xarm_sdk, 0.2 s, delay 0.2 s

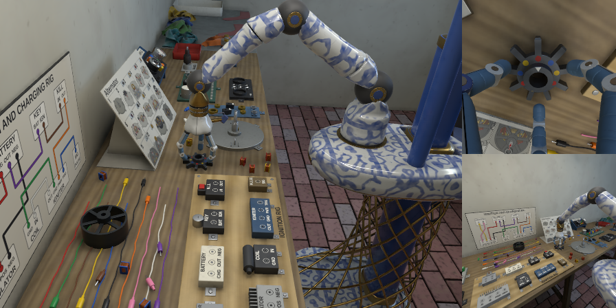R 592 10 39, 0 -1 -100, 10 99 -1, 75, tips 0 -46 146, 39 23 147, -39 23 147. Base. Camera 532 1170 743, -4 -86 -52, -100 1 5
arm.set_servo_cartesian([592.2, 9.9, 38.6, -179.7, -0.1, 174.0])
arm.set_gripper_position(449)
arm.move_thumb(0.0, -45.6, 146.4)
arm.move_index(39.2, 22.9, 146.6)
arm.move_middle(-39.2, 22.9, 146.6)
base.move(0.0, 0.0, 0.0)

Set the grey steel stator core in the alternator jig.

arm.set_servo_cartesian([592.5, 9.9, 30.4, -179.9, 0.1, 174.7])
arm.set_gripper_position(450)
arm.move_thumb(0.0, -46.5, 146.3)
arm.move_index(39.5, 23.1, 146.7)
arm.move_middle(-39.6, 23.0, 146.7)
base.move(0.0, 0.1, 0.0)
